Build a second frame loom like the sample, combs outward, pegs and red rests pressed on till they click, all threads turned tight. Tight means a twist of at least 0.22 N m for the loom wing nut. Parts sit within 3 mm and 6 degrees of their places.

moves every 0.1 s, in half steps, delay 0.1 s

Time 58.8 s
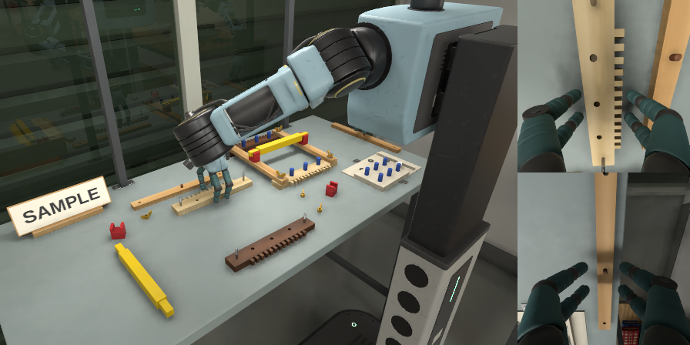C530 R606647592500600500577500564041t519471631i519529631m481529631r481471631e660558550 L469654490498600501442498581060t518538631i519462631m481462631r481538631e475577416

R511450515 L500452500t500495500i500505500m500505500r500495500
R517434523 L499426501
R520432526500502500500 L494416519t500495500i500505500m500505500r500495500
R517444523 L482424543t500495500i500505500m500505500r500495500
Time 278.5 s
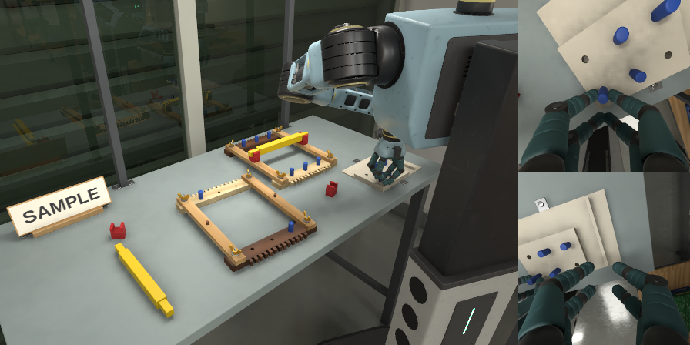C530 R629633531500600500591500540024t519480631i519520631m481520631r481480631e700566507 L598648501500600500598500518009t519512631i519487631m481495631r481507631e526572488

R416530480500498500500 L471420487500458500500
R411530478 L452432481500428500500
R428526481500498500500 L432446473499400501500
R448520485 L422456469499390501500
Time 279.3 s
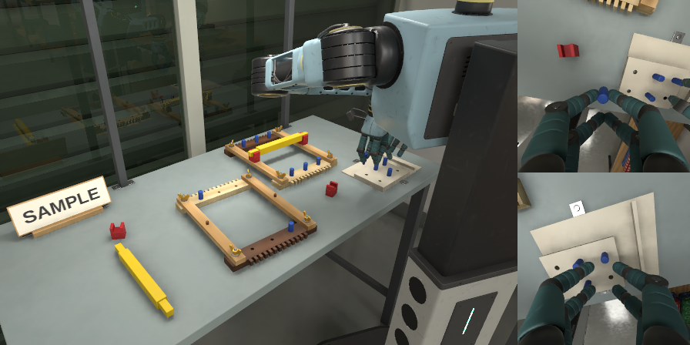C530 R610641527500600500591500542024t519480631i519520631m481520631r481480631e684576513 L582629495501600500556499583009t519512631i519486631m481495631r481507631e507567481

hold
L500500497
hold
hold
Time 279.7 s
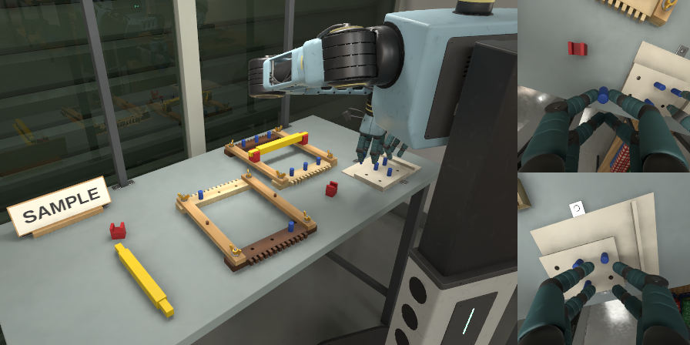C530 R610641527500600500591500542024t519480631i519520631m481520631r481480631e684576513 L582629495500600500552500586009t519512631i519486631m481495631r481507631e507568481

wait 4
R501506499501498499500
R504514498
R504524498
R504530498
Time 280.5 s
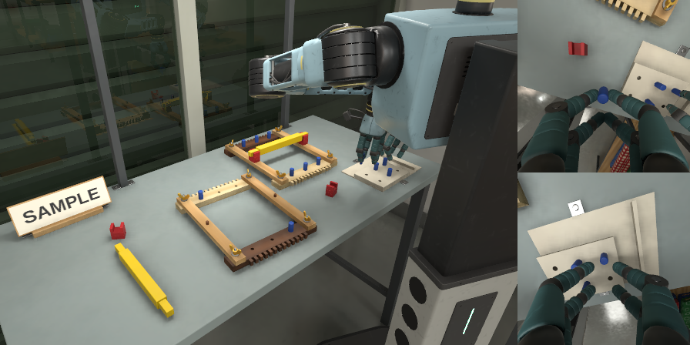C530 R610642527500600500590500543024t519480631i519520631m481520631r481480631e684576513 L581629495500600500552500586009t519512631i519486631m481495631r481507631e507568481

R501532499
R500532497
R500528497501500501500
R500524497 L500500497
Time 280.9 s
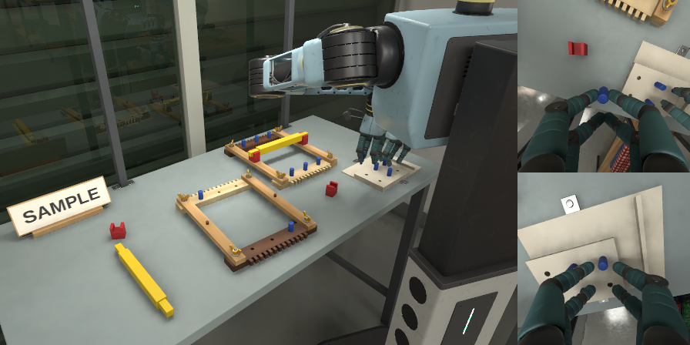C530 R611648527500600500590500543024t519480631i519520631m481520631r481480631e684578512 L581629495500600500552500586009t519512631i519486631m481495631r481507631e507568481

hold
R499506499
hold
Rt499504500i500494500m500495500r500504500
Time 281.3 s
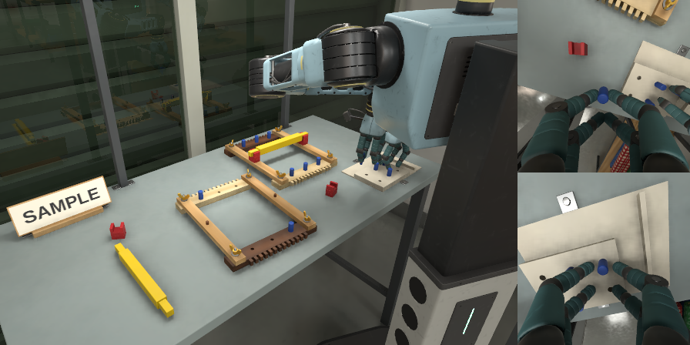C530 R611650527500600500590500543024t519480631i519520631m481520631r481480631e684579512 L582629494500600500552500586009t519512631i519486631m481495631r481507631e507568481

R500500497
Rt500505500i500494500r500504500
Rt500504500i500494500m500495500r500504500
Rt500504500i500494500m500495500r500504500
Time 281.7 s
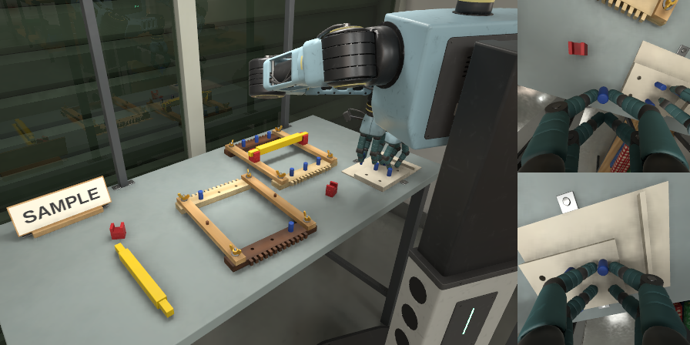C530 R611651527500600500590500543013t519484631i519514631m481515631r481484631e684579512 L582629494500600500552500586009t519512631i519486631m481495631r481507631e507568481

Rt500500501i500499499r500504500
Rt500499500i500500499m500495500r500504500
Rm500495500r500504500
Rm500495500r500504500
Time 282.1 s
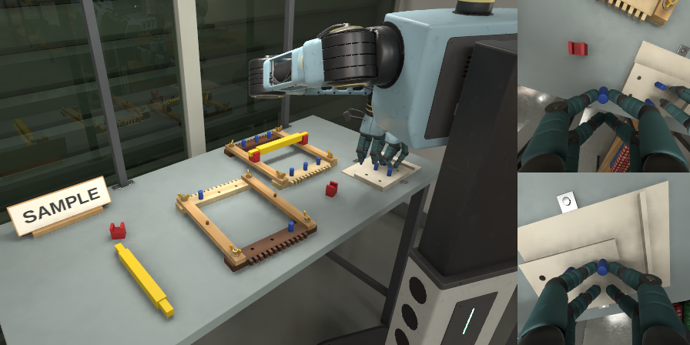C530 R611651527500600501590500543012t519484632i519513631m481510631r481489631e684579512 L582629494500600500552500586009t519512631i519486631m481495631r481507631e507568481

Rm500495500r500504500
Rr500504500
Rr500505500
Rt500504499i500495498m500496498r500504498
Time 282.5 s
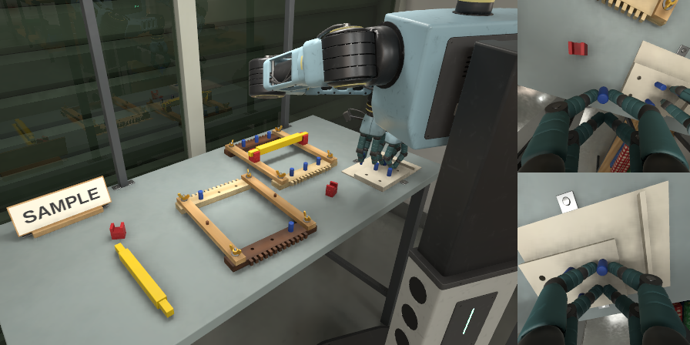C530 R611651527500600500590500543013t519484631i519513631m481506631r481492631e684579512 L582629494500600500552500586009t519512631i519486631m481495631r481507631e507568481

Rt500507498i500491497m500491496r500508496
hold
hold
R499484499i500492497
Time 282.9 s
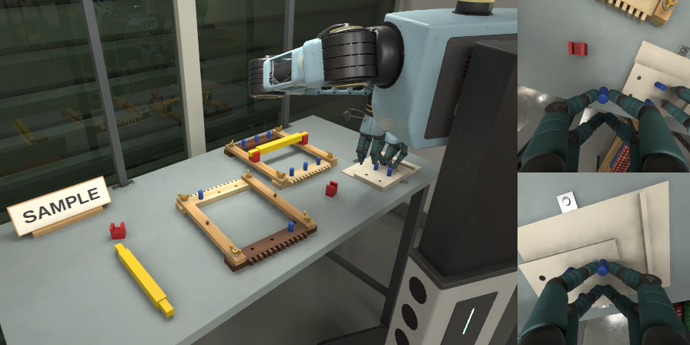C530 R611651527500600500590500543010t519486631i519512631m481505631r481493631e684579512 L582629494500600500552500586009t519512631i519486631m481495631r481507631e507568481

R499468499
R499440501500502500500
R497424506500508500500
R488424525500526500500
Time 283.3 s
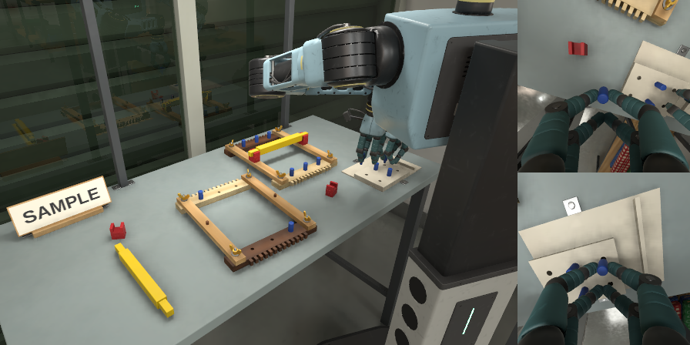C530 R610644527500600501591500542010t519486631i519512631m481505631r481493631e684577512 L582629494500600500552500586009t519512631i519486631m481495631r481507631e507568481

R477436549499548499500
R461450581499578499500
R450458608500598500500
R446466616500608500500
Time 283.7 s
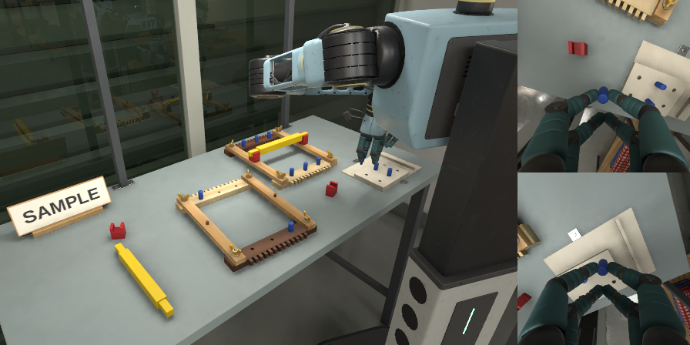C530 R606634537500600500599500512010t519486631i519512631m481505631r481493631e681575516 L582629494500600500552500586009t519512631i519486631m481495631r481507631e507568481

R447470611501604501500
R460476585500584500500
R473482559503560500500
R486490530503532500500
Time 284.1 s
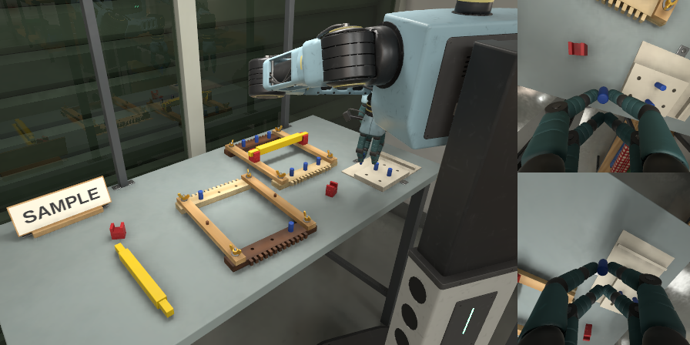C530 R597629556500600499589499454010t519486631i519512631m481505631r481493631e665574521 L581629495500600500552500586009t519512631i519486631m481495631r481507631e507568481

R495496512503514500500
R499498501
hold
hold
hold
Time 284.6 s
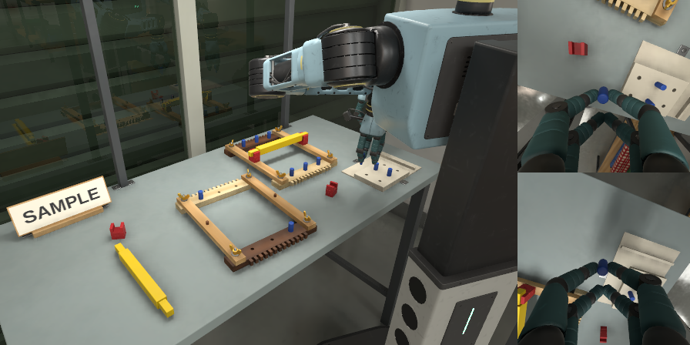C530 R597628558500600500586500448010t519486631i519512631m481505631r481493631e664574521 L582629494500600500552500586009t519512631i519486631m481495631r481507631e507568481

B499502502
B498510508
B495521516
R494498495 B493533525
B490542533
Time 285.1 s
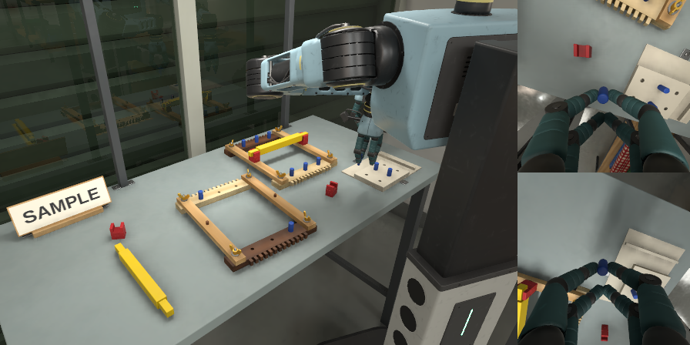C530 R592629556500600500587500450010t519486631i519512631m481505631r481493631e658574521 L578629493499600499550501587009t519512631i519486631m481495631r481507631e502568477

B487551539
B485557544
B484562548
B483565551
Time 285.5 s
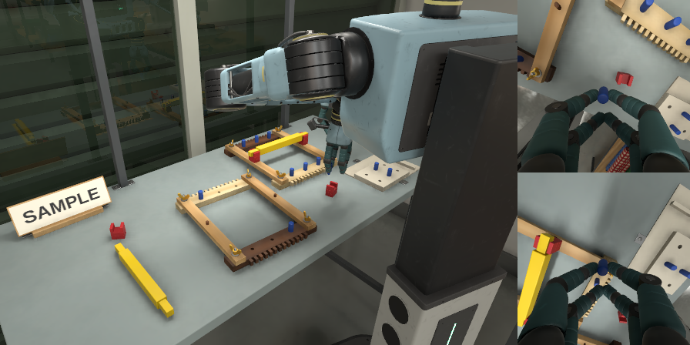C530 R559628543500600500592500460010t519486631i519512631m481505631r481493631e630574515 L552629478500600500540500592009t519512631i519486631m481495631r481507631e479568455

B482566552
B483564550
B484560548
B486555544
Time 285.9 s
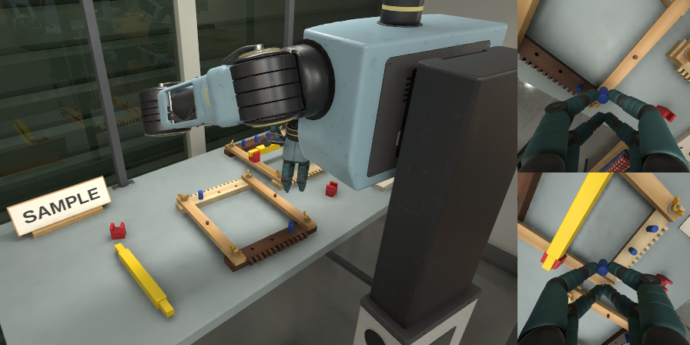C530 R518628519501600500597500474010t519486631i519512631m481505631r481493631e594574503 L521629455500600500526500597009t519512631i519486631m481495631r481507631e453568422

B488549538
B490540531
B492530523
B495519515
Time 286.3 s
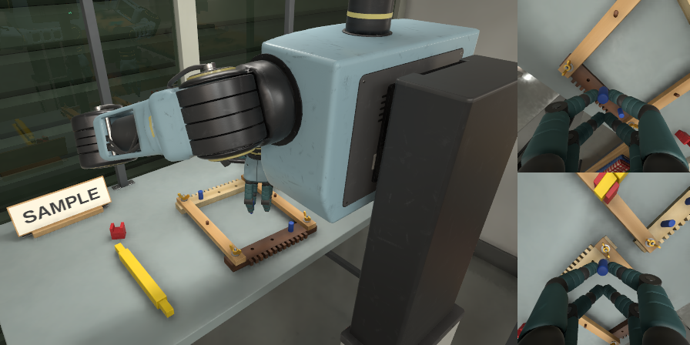C530 R490628498501600500599499485010t519486631i519512631m481505631r481493631e567574490 L500629433500600500515500599009t519512631i519486631m481495631r481507631e437568393

hold
hold
hold
R504520501 L511508497 B500501500
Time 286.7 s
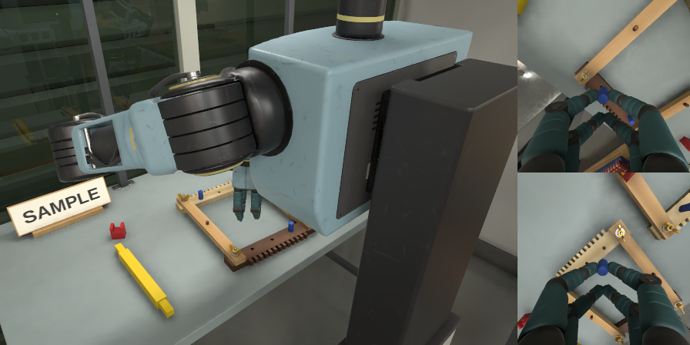C530 R484628492500600500599500488010t519486631i519512631m481505631r481493631e561574487 L496629428500600500512500599009t519512631i519486631m481495631r481507631e434568387

R501542499 L518518489
R501570496 L530538485
R501586499 L538556486
R504580501500500503500 L534572490
